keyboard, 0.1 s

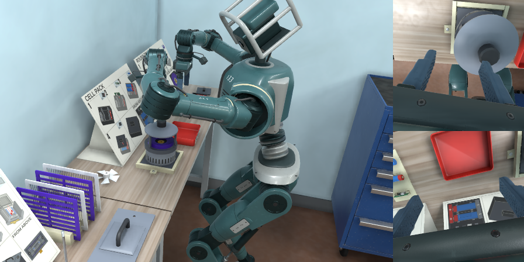R -15 581 1491, 0 100 0, -20 0 -98, 110. L -104 584 1209, 1 100 -1, 37 0 93, 62. Base. Camera 807, 3 47 88, 100 -7 0

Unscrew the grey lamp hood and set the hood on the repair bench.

L> d6 w14 e10
